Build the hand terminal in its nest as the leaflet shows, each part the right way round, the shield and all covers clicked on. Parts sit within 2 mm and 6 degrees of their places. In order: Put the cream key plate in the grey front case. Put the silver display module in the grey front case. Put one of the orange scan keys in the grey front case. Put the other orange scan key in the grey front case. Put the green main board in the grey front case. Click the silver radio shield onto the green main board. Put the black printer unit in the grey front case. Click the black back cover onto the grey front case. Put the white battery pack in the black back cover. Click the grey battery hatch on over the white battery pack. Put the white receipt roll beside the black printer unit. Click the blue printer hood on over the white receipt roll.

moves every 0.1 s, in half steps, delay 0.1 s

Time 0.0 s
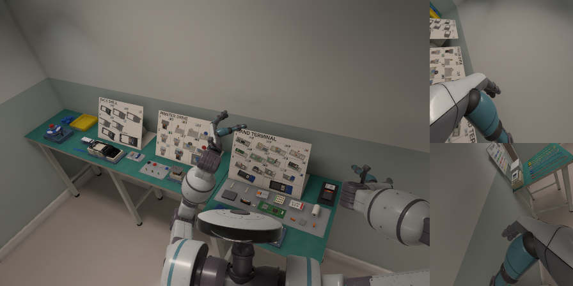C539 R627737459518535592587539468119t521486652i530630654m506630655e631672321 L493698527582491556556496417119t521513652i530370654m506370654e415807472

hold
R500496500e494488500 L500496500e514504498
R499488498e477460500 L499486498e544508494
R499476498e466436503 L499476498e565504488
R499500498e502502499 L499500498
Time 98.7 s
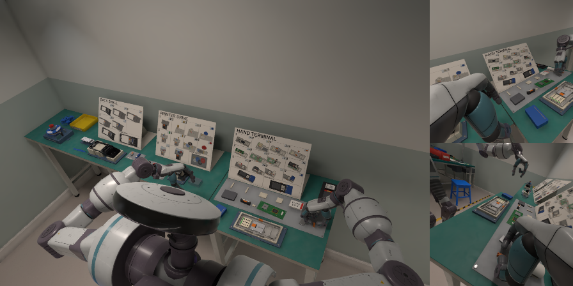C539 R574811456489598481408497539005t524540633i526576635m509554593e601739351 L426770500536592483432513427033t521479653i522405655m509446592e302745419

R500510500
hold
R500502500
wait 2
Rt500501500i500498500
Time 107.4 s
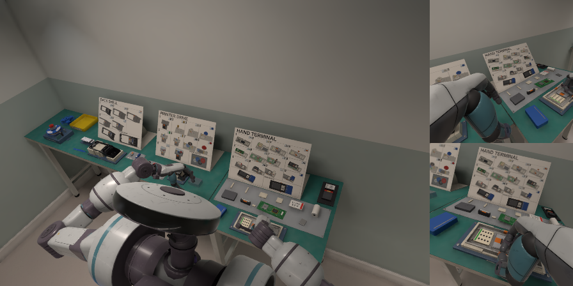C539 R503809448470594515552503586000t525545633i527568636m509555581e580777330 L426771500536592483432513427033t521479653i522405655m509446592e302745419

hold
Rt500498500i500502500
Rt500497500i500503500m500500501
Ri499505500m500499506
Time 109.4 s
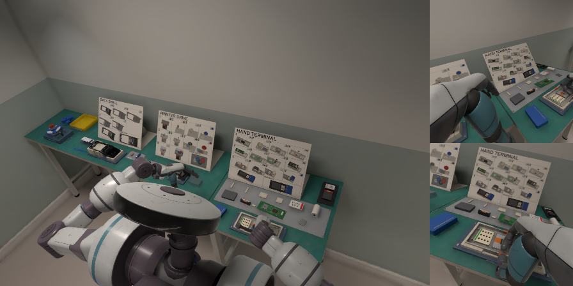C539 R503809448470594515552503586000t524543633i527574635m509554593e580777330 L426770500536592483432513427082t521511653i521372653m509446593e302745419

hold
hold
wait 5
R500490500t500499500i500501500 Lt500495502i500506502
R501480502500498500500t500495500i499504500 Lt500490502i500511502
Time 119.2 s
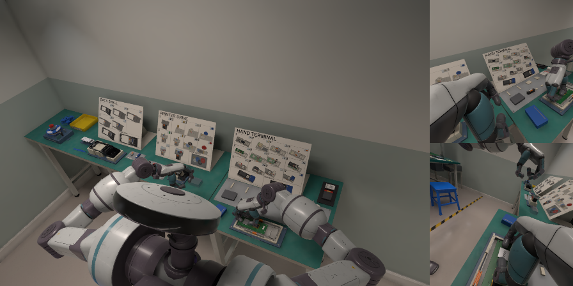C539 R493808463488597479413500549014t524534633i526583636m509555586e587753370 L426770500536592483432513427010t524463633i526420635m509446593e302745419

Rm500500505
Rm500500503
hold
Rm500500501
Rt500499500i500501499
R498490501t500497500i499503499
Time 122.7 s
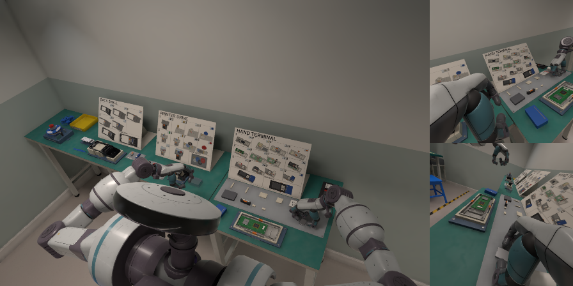C539 R562813461484598484423498563019t524531633i526586635m509554593e600744346 L426770500536592483432513427010t524463633i526420635m509446593e302745419

hold
Rt500503500i500497500
Rt500505500i500495500
hold
Ri500495500
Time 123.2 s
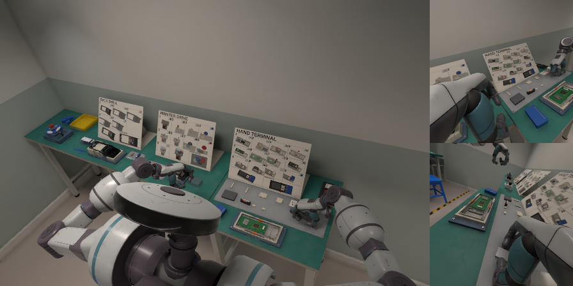C539 R562813461484598484423498563014t524534633i526582635m509554593e600744345 L426770500536592483432513427010t524463633i526420635m509446593e302745419

Ri501495500
Rt500501500i501495500
Rt500499500i500501500
Rt500501499i500498499m500500499
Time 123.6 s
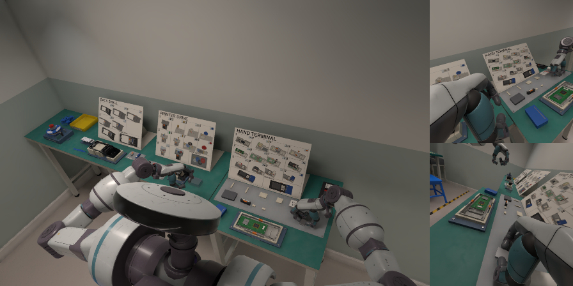C539 R562813461484598484423498563010t524536633i527577635m509554593e600744345 L426770500536592483432513427010t524463633i526420635m509446593e302745419

Rm500500497
Rt500503499i500496499m500499496
Rm500500496
Ri501496499m500500497
Rt501504499m500500497
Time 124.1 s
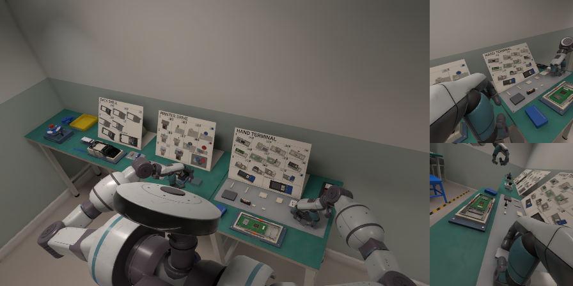C539 R562813461484598484423498563009t524536633i526577635m509554588e600744346 L426770500536592483432513427010t524463633i526420635m509446593e302745419

Rt501505498i501495498m500500497
Rt501506498i501494498m500500497
R500496500
R500488500t501507498i501493498m500501497
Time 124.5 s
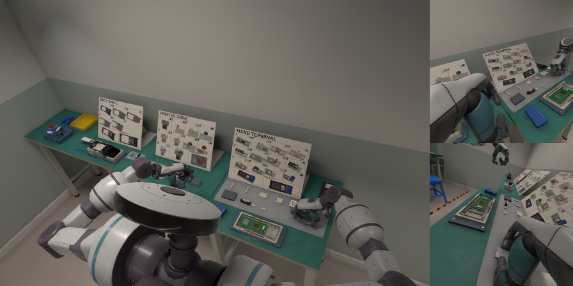C539 R562813461484598484423498563009t524536633i527577635m509554585e600744345 L426770500536592483432513427010t524463633i526420635m509446593e302745419

R493478500500506500500
R480468498500516500500t501509497i501492496m500501497
R463468496500528500500
R444474496500540500500t501510496i502491495m500500498
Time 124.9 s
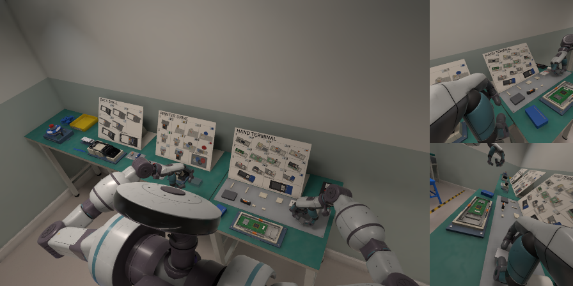C539 R559808461483598485428498570010t524536634i526576636m509556581e601743343 L426771500536592483432513427010t524463633i526420635m509446593e302745419

R432484496500548500500e512486458
R425488495503554501500e507494461
R423490495503556501500e494522462
R420494494501554502500i501491496m500500499e477556469
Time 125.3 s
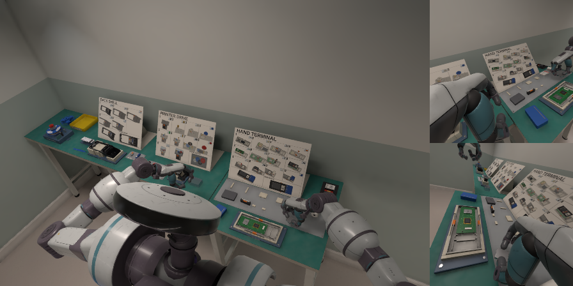C539 R544804460480598492458499591009t524536634i527576635m509555580e604740335 L426770500536592483432513427010t524463633i526420635m509446593e302745419

R422496493500554500500e467570480
R423498495502556499500
R421498496502556499500
R421500496502556499500
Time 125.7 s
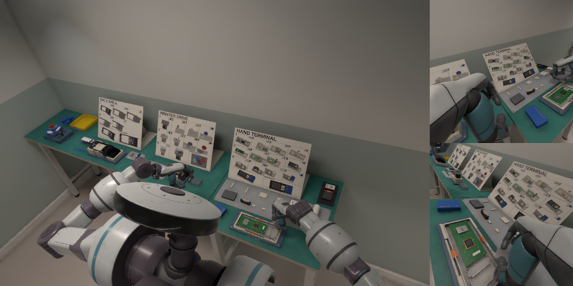C539 R527803459477597500498499600009t524536634i527576636m509555579e598753331 L426770499536592483432513427010t524463633i526420635m509446593e302745419

R425502495502554499500
R431504497501548497500
R441506498501542497500
R452506498499534498500e448552538
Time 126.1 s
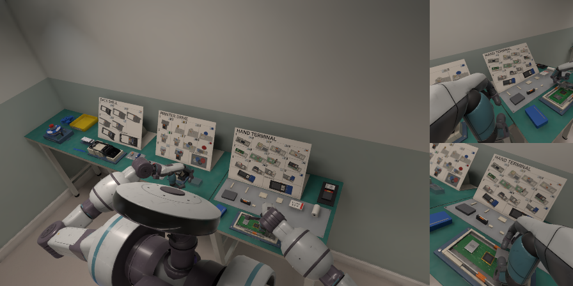C539 R511804458479597510539499592009t524536634i527576636m509555579e583773338 L426770500536592483432513427010t524463633i526420635m509446593e302745419

R467508499499524498500e463534529
R481514500499512498500
R492514498499504498500
hold
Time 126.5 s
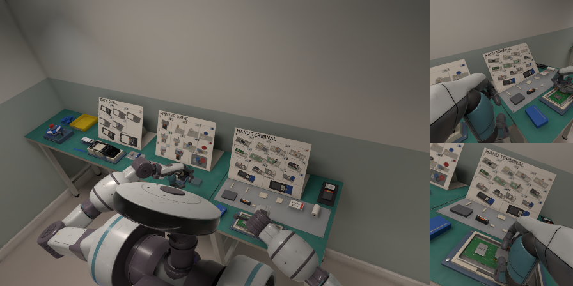C539 R506805458481597512549499587009t524536634i527576636m509555579e578778341 L426770500536592483432513427010t524463633i526420635m509446593e302745419

hold
hold
R500508500501502502500
R502514499502502503500
R501512497
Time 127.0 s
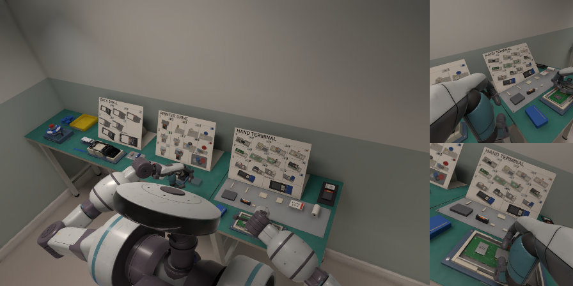C539 R506806458481597512550499587009t524536634i527576636m509555579e577778341 L426770500536592483432513427010t524463633i526420635m509446593e302745419

R502506499
R500506500
R500508500
R500510500
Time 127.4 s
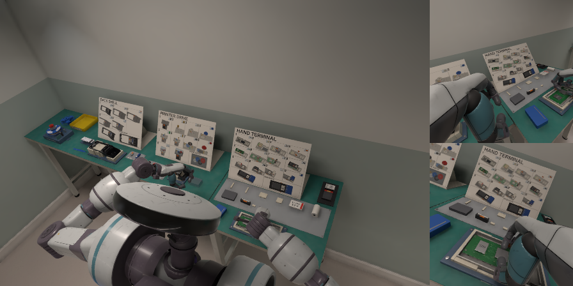C539 R506808458480597513550499586009t524536633i527576636m509555579e577779339 L426770499536592483432513427010t524463633i526420635m509446593e302745419

R500514500
R500516500
R500518500
R500518500
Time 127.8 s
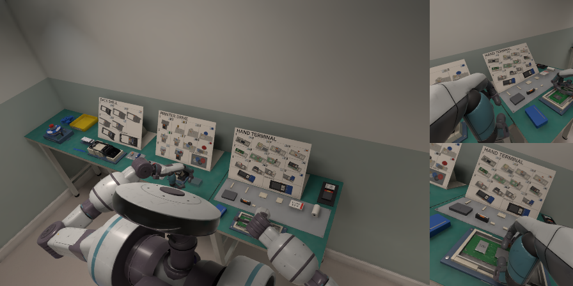C539 R506808458480597513550499586010t524536633i527576635m509555579e577779339 L426770499536592483432513427010t524463633i526420635m509446593e302745419

hold
R500512500
R500508500
R500504500
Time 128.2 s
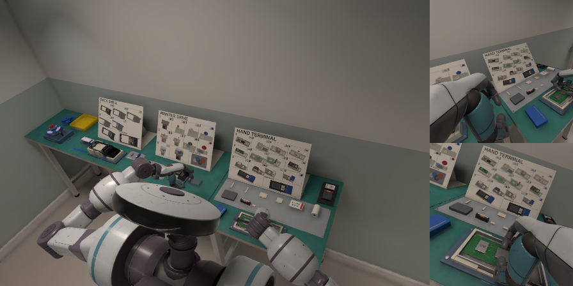C539 R506809458480597513550499586010t524536633i527577635m509555579e576779339 L426771499536592483432513427010t524463633i526420635m509446593e302745419

R500502500
R500502500
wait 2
R500500500t501505499i501495498
Rt500499500i500499500
Ri500501500
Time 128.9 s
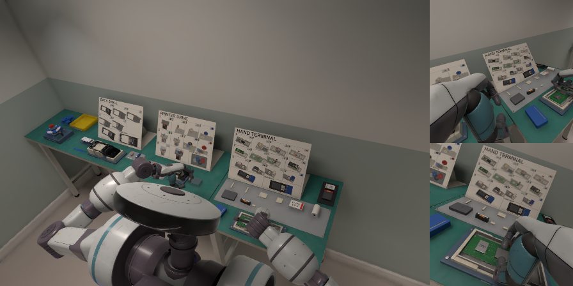C539 R506808458480597513550499586011t524535633i527577636m509555579e576779339 L426770500536592483432513427010t524463633i526420635m509446593e302745419

Rt500499500
Rt500499500i500502500
Rt500498500i500502500
Rt500496500i499504500
Rt500498500i499505500m500499505
R500498500t499500500m500498509 L502500499
R500488500t500501500m500500507 L512502500
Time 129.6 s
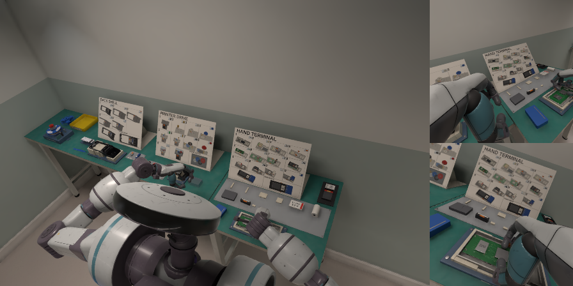C539 R506808458480597513550499586016t524532633i526581636m509555580e576779339 L426770500536592483432513427010t524463633i526420635m509446593e302745419

R502476499t500501500m500500506 L525502499
R512462493501498502500m500500504e521480499 L544504500501498502500
R526452485501496502500m500500504e534468487 L563510497
R543450475504494502500m500500503e542460466 L575514498500496504500e531498556
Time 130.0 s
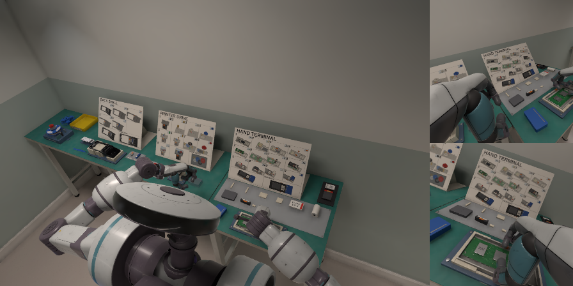C539 R507803457479597513550499587015t524533633i526583636m509554589e578777340 L432771499535592483433512427010t524463633i526420635m509446593e304744423

R553454469504494502500e549452445 L580520497500494504500
R564456462504492502500e553442432 L584524497501494506500
R574454456506490503500e560428413 L595528495502492508500
R586456449506488503500e562412396 L605534496502490508500
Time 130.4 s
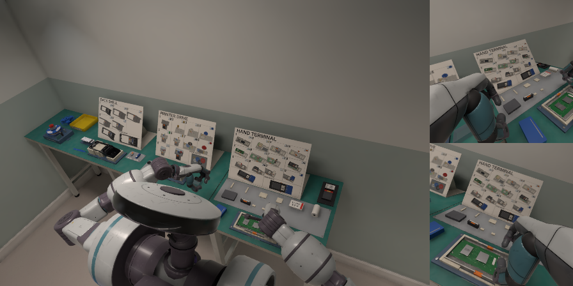C539 R518793451478596515546497589015t524533633i526583636m509554592e588767329 L448775499532593484435510425010t524463633i526420635m509446593e314749435

R593458445508488505500e558396385 L611540495502490508500
R596458443506488506500 L614544496502490511500
R598462442506488506500 L611552495503490512500
R599464444508488505500 L605554496503490512500
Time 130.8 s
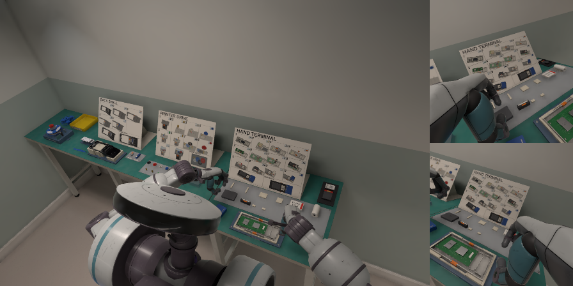C539 R540783438474595518537493593015t524533633i526583636m509554592e603739300 L475785498526596487440505420010t524463633i526420635m509446593e345772446

R600468441508488505500 L595558495502490511500
R600470441506488506500 L581558496501492509500
R600470441506488506500 L559556498501494506500
R600474441506490506500 L537552499502496503500
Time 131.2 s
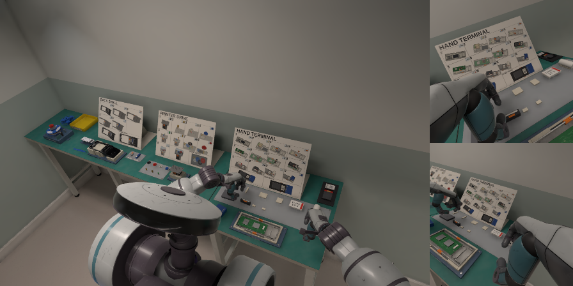C539 R558776427470593520530489595015t524533633i526583636m509554592e605716283 L492796498520597488445501417010t524463633i526420635m509446593e362780448

R595478444505492504500 L516540500501496502500
R587484451502494503500 L504528500
R572490460502496503500 L500516500
R556494469
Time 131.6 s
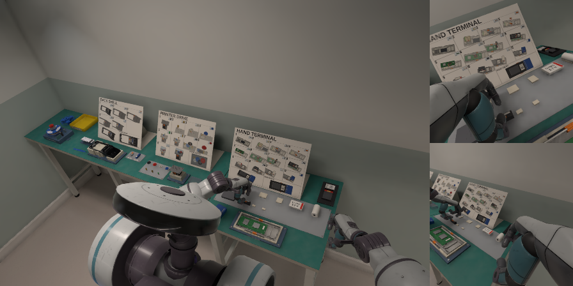C539 R580771415466592521523487596015t524533633i526583636m509554592e601688269 L497805498518598489447500415010t524463633i526420635m509446593e368784445

R539496479
R524498486
R512500493
hold
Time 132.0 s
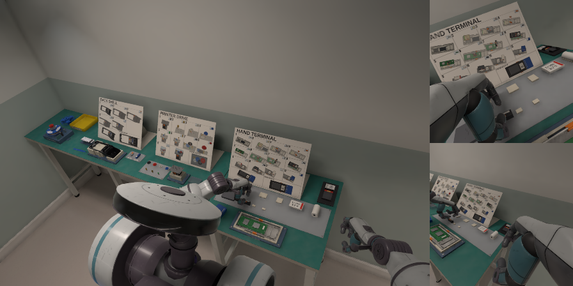C539 R588770411465591521523486596015t524533633i526583636m509554592e600684267 L497806498518598489447501415010t524463633i526420635m509446593e368784445

hold
hold
L496504498501502502500
L494508497501504502500
L495512499
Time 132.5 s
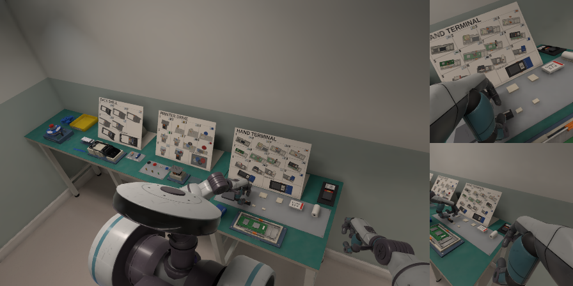C539 R588770410465591521523486596015t524533633i526583636m509554592e600684267 L497806497518598490446501416010t524463633i526420635m509446593e368784445

L497512499
L498514501
L500514500
L500512500
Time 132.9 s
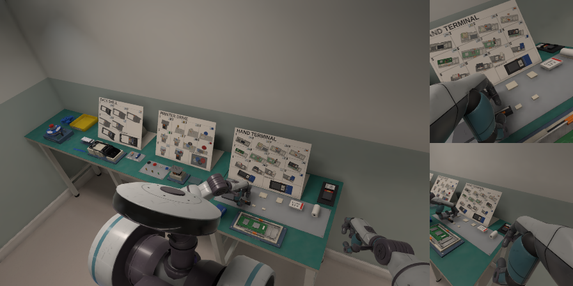C539 R588770410465591521523486596015t524533633i526583636m509554592e600684267 L496809497517598489445501416010t524463633i526420635m509446593e366784444

L500508500
hold
L500502500
hold
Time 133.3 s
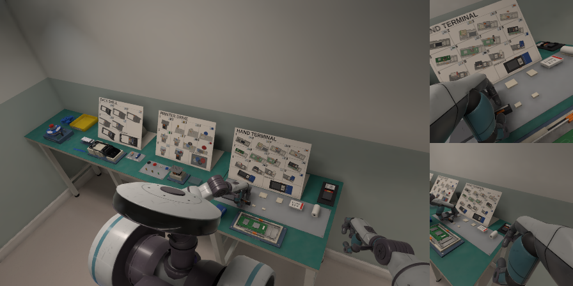C539 R588770410465591521523486596015t524533633i526583636m509554592e600684267 L496811497517598490445501416010t524463633i526420635m509446593e366785443

hold
Lt500499500i500501500
Lt500496500i500504500
hold
Lt500496500i500504500
Lt500497500i500504500
Li500504501
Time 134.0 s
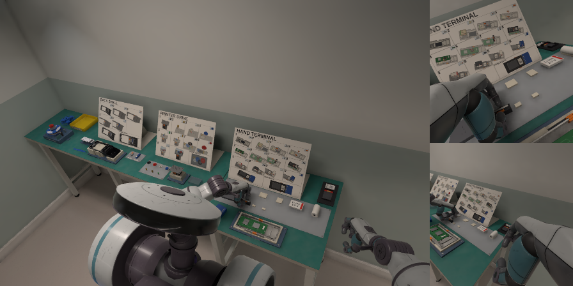C539 R588770410465591521523486596015t524533633i526583636m509554592e600684267 L496811497517598490445501416004t524460633i526424635m509446593e366785443

Lt500497500i501505501
Lt500497500i501505500
Lt500501499i500501499
Lt500498498i500502498m500500499
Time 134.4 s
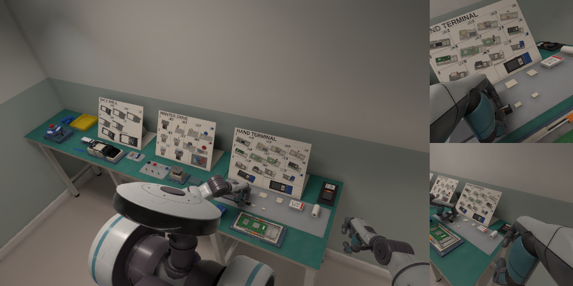C539 R588770410465591521523486596015t524533633i526583636m509554592e600684267 L496810497517598490445501416000t524458634i527429636m509446593e366785443

Lt500497498i500503498m500500496
Lt501497499
Lt501496498i501504498m500500496
Lt501495498i501505498m500500496
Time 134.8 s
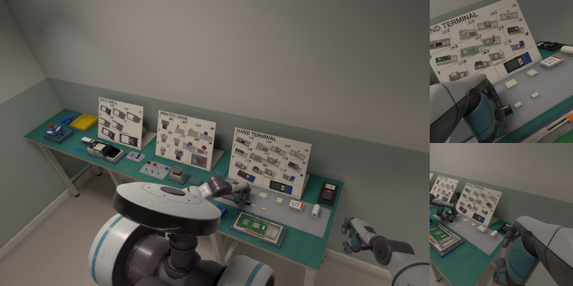C539 R588770410465591521523486596015t524533633i526583636m509554592e600684267 L496811497517598490445501416000t524458633i527429635m509446590e366785443

Lt501494498m500500496
L500498500
L500492500m500500496
L502482499500502500500
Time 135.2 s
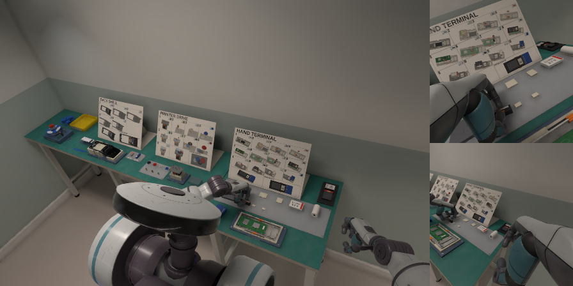C539 R588770410465591521523486596015t524533633i526583636m509554592e600684267 L496810497517598489445501416000t524458633i527429636m509445585e366785443

L506466490500510500500i501506497m500500496
L513456478500520500500
L522460462500534500500m500499497
L530470448500546500500
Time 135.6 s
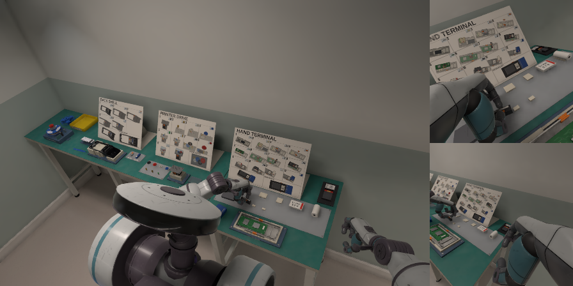C539 R588770410465591521523486596015t524533633i526583636m509554592e600684267 L498803494516598488437501423000t524458633i527429636m509445580e367781448

L534476440497554499500
L537482436497558499500
L539488435497560499500
L539494435497558499500
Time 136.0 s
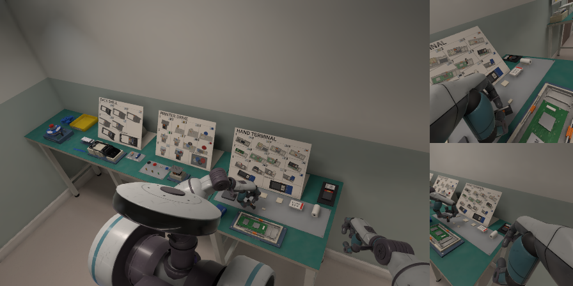C539 R588770410465591521523487596015t524533633i526583636m509554592e600684267 L504799482511598483414501449001t524458633i527429636m509444579e369778453

L539496435497558499500
L538498434497558499500
L537502436497558499500
L539504435497558499500
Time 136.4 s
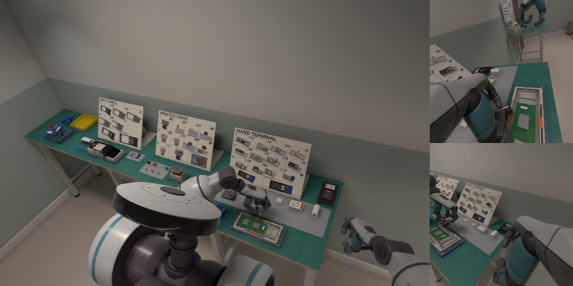C539 R588770410465591521523487596015t524533633i526583636m509554592e600684267 L512798468502598480400500491001t524458633i527429636m509444579e378775459

L536508439497554499500
L531512447498548501500
L525516455498540501500
L519516466497530499500
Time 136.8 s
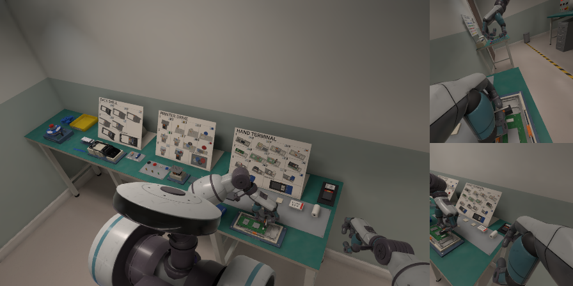C539 R588770410465591521523487596015t524533633i526583636m509554592e600684267 L519799455494598480405501531001t524458633i527429636m509444579e391774462

L511520480498516501500
L505516492500506500500
L502510499500502500500
L500504500
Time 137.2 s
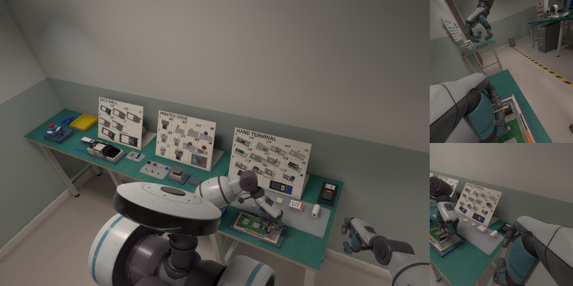C539 R588770410465591521523487596015t524533633i526583636m509554592e600684267 L522803450491598480410501544001t524458633i527429636m509444579e397775461

hold
hold
L496502500498500501500
L492504502497500502500
L495510503
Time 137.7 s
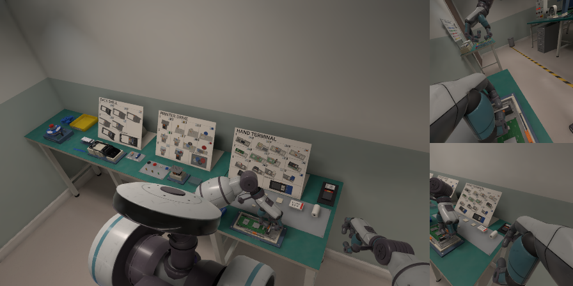C539 R588770410465591521523486596015t524533633i526583636m509554592e600684267 L522804450491597480410501545001t524458633i527429636m509444579e397775461

L498514501
L500516500
L500514500
L500510500
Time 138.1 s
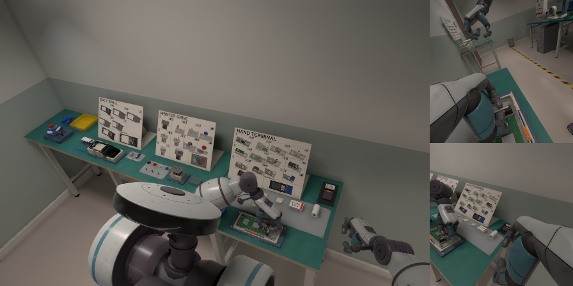C539 R588770410465591521523486596015t524533633i526583636m509554592e600684267 L521806450490597479410501545001t524458633i527429636m509444579e396776461

L500506500
L500504500
hold
hold
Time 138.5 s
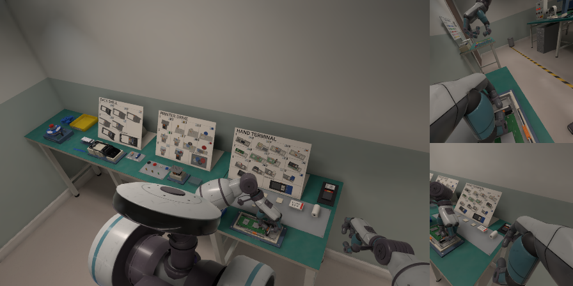C539 R588770410465591521523486596015t524533633i526583636m509554592e600684267 L521808450490597478410501545001t524458633i527429636m509444579e396777460

Lt501497499i501503499
Lt500499500i500501500
Lt500501500i500499500
hold
Lt500502500i500498500
Lt500502500i500498500
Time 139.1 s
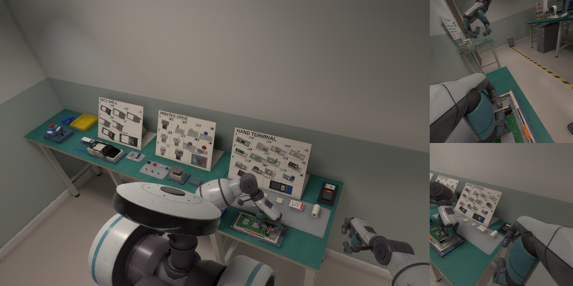C539 R588770410465591521523486596015t524533633i526583636m509554592e600684267 L521808450490597479410501545002t524459633i527428636m509444579e396777460

Lt500504500i499496500m500500501
Lt500502500i499496500m500501506
Lt500501500m500500507
Lt500499500m500500507
Lm500500507
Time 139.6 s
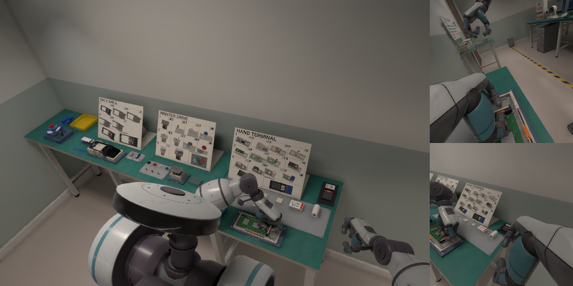C539 R588770410465591521523486596015t524533633i526583636m509554592e600684267 L521808450490597479410501545007t524461633i526423636m509445585e396777460

Lm500501506
Li500500499m500501505
hold
Lm500500501
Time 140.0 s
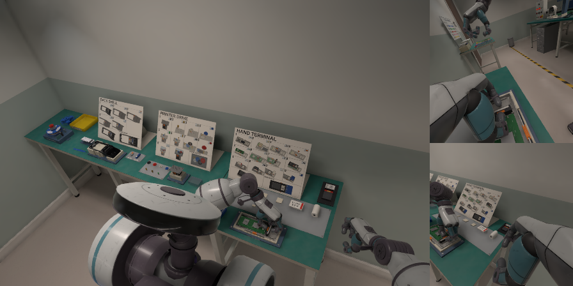C539 R588770410465591521523486596015t524533633i526583636m509554592e600684267 L521808450490597479410501545005t524461633i526423635m509446592e396777460

R500500504500498500500t500497500i499503499 L500494500
R502500515t500493500i499507499 L500484500
R506502534500496500500t500490502i498509501 L493470504498496501500
R510506552499492498500i499507502 L481456511498490501500
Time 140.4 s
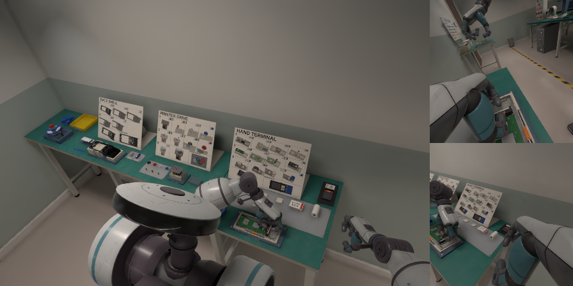C539 R588770414465591521521486597025t524527634i525590635m509554592e601689269 L520804451490597478410501544005t524461633i526423635m509446593e396776461

R514510571497486495500 L459448522497482499500
R515516589496478493500e524628581 L439448534495470499500
R517518599497472490500 L422454541494462497500
R515520605497468488500 L414458546494460497500
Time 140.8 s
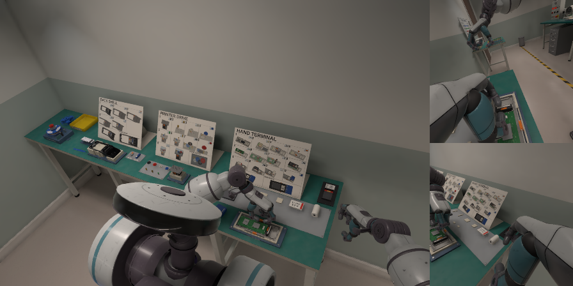C539 R591773429466593514508488599030t524523635i524593637m509554592e605708280 L511794456495597475404502528005t524461633i526423635m509446593e386773462

R514526603496464486500 L409462547494460497500
R516526606496460486500 L406462549492458495500
R518530610498456485500 L401464549492456495500
R517534611500454484500e488550660 L398468551495456496500
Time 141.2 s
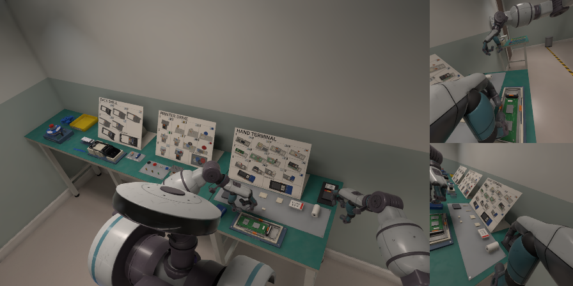C539 R595779452471596504478490597030t524523635i524593637m509554592e606733309 L491786466507595471400506496005t524461633i526423635m509446593e360768458

R516536609500454481500e482530662 L396470552495456496500
R516538606502452480500e473516662 L398472551494458494500
R515540605503452482500e464506663 L399472550496460493500
R518544601504452484500e456494661 L399476550497462495500
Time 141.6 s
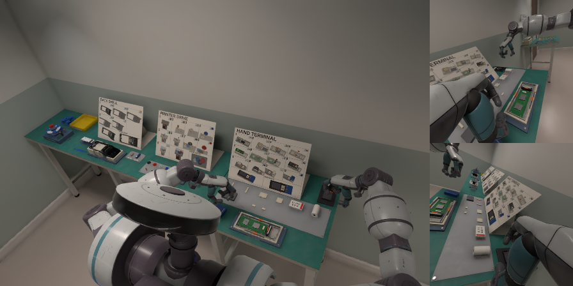C539 R599787475483598497444492583030t524523635i524593637m509554592e602741344 L470779477520594472407509464005t524461633i526423635m509446593e333758449

R516546595506454483500e447484654 L403478548497464495500e396404457
R513542578505462485500e449476630 L416480543500470496500
R512536560505470488500 L426484536500476496500
R514534547506474490500 L434490530498478497500
